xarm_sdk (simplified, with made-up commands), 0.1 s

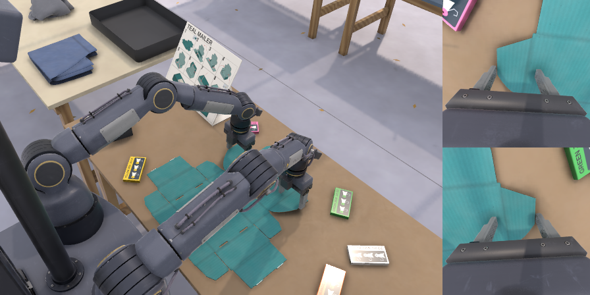R 657 -132 30, 0 -6 -100, 0 -100 6, 78. L 656 131 30, 0 6 -100, 0 -100 -6, 78. Base. Camera -48 -623 1098, 45 54 -71, 77 -64 0
right.set_servo_cartesian([657.1, -132.4, 29.9, 176.8, 0.0, -0.1])
right.set_gripper_position(601)
left.set_servo_cartesian([656.4, 131.5, 30.4, -176.6, 0.2, 0.1])
left.set_gripper_position(603)
base.move(0.0, 0.0, 0.0)

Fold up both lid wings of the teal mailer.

right.set_servo_cartesian([658.1, -133.6, 22.5, 187.9, 0.0, 0.0])
left.set_servo_cartesian([657.2, 133.1, 23.3, -187.8, 0.0, 0.1])
base.move(0.1, -0.1, 0.0)
